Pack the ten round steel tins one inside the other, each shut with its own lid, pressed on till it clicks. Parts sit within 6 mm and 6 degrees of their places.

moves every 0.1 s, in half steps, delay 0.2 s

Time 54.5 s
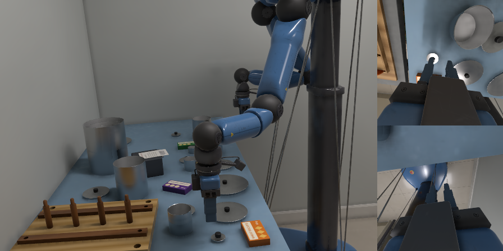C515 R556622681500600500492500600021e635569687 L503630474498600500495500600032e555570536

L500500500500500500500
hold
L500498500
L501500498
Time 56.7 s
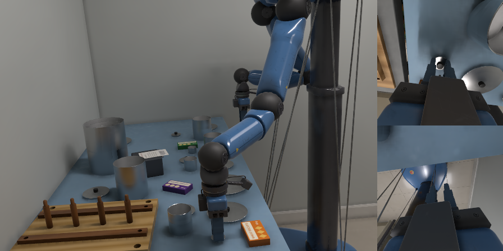C515 R555622681500600500492500600021e635569687 L506641471500600500495500600016e554568533

hold
L502484501
L499468504
L495462525500494500500
L490464549501484498500
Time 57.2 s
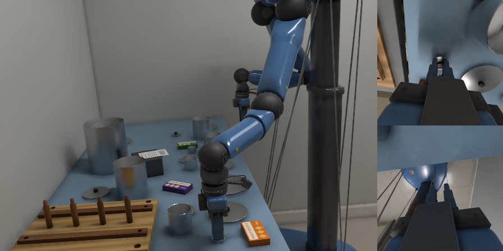C515 R555622681500600500492500600021e635569687 L506638471499600500495500600016e555569534

L483466572501476498500
L479466590500472500500
L478468597500470500500
L477470598503468500500
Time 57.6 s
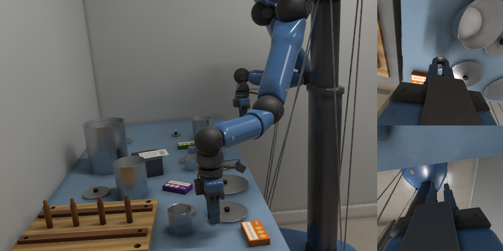C515 R555622681500600500492500600021e635569687 L502630485500600499479501598016e557574544

L476470596503470500500
L479472590500472500500
L484478571500476500500
L490486549503484500500
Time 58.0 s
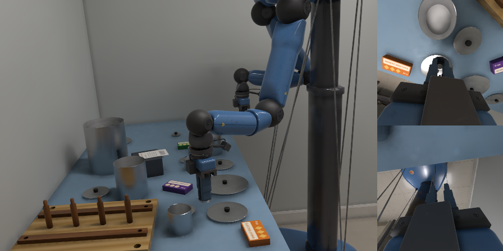C515 R555622681500600500492500600021e635569687 L498624504500600500460500592016e560579555

L493494523503492500500
hold
L500500500
hold
